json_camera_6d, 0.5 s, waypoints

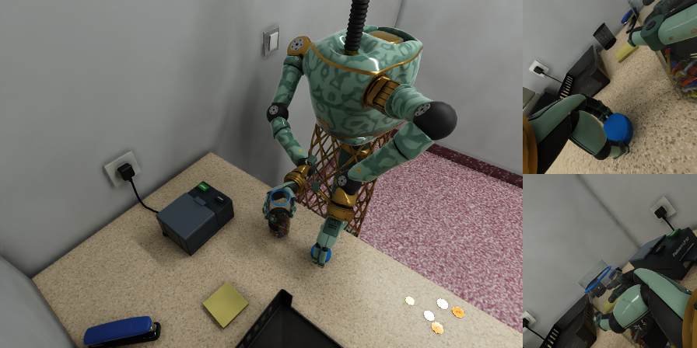R 51 103 737, 8 71 -70, -100 7 -4, 37, tips 13 17 103, 18 76 107, 4 57 105. L 154 200 752, 2 70 71, 44 -65 62, 42, tips 13 -11 105, 18 -67 105, 3 -65 105. Camera 1615, -2 -71 -71
{"right": {"position": [0.051, 0.103, 0.737], "rotation": [-0.022, -0.705, -0.709, -0.997, 0.072, -0.041], "gripper": 0.037, "thumb": [0.013, 0.017, 0.103], "index": [0.018, 0.076, 0.107], "middle": [0.004, 0.057, 0.105]}, "left": {"position": [0.154, 0.200, 0.752], "rotation": [-0.898, -0.299, 0.321, 0.439, -0.646, 0.624], "gripper": 0.042, "thumb": [0.013, -0.011, 0.105], "index": [0.018, -0.067, 0.105], "middle": [0.003, -0.065, 0.105]}}

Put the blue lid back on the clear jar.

{"right": {"position": [0.050, 0.103, 0.738], "rotation": [-0.022, -0.705, -0.709, -0.997, 0.072, -0.041], "gripper": 0.022, "thumb": [0.015, 0.050, 0.093], "index": [0.017, 0.062, 0.108], "middle": [0.004, 0.046, 0.102]}, "left": {"position": [0.097, 0.058, 0.667], "rotation": [-0.993, 0.100, -0.064, -0.116, -0.699, 0.706], "gripper": 0.028, "thumb": [0.017, -0.054, 0.088], "index": [0.017, -0.037, 0.096], "middle": [0.004, -0.048, 0.100]}}
